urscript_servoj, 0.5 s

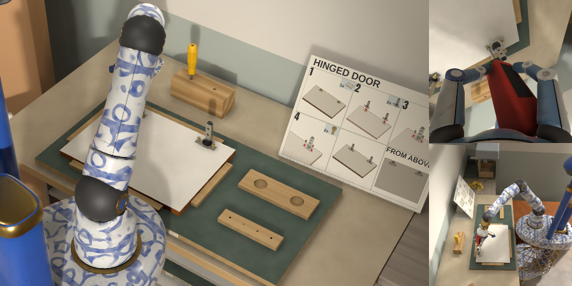R joints -13 32 28 97 -15 37 0, 509 330 174, 20 25 -95, 66 68 32, 43, tips 0 -26 145, 28 16 145, -23 18 145. Torso joints 576. Base. Camera -597 -817 1411, 57 46 -68, 65 -76 4
servoj([-0.2300, 0.5525, 0.4841, 1.6918, -0.2644, 0.6426, -0.0042])
rq_move(179)
set_thumb([0.000, -0.026, 0.145])
set_index([0.028, 0.016, 0.145])
set_middle([-0.023, 0.018, 0.145])
set_torso([0.576])
set_base([0.000, 0.000, 0.0000])

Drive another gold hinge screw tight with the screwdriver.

servoj([-0.0902, 0.6168, 0.6320, 1.6477, -0.2488, 0.6996, -0.3603])
rq_move(205)
set_thumb([0.001, -0.008, 0.137])
set_index([-0.020, 0.002, 0.115])
set_middle([0.015, -0.002, 0.118])
